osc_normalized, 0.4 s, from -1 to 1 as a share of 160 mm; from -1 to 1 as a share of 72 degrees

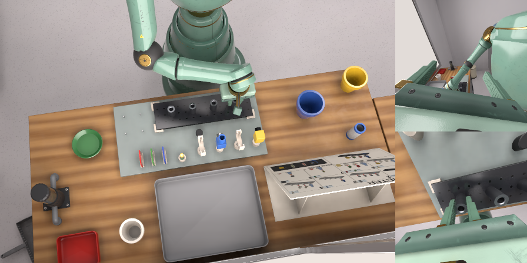R 434 -139 60, 0 0 -100, -40 -92 0, 24. L 380 103 523, -26 -96 -7, -87 26 -42, 110. Base. Camera 794 -536 1367, -25 17 -96, 54 84 1

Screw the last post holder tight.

[0.000, 0.000, 0.000, -0.003, -0.005, -0.716, 1.00, 0.000, 0.000, 0.000, 0.000, 0.000, 0.000, -1.00, 0.000, 0.000, 0.000]
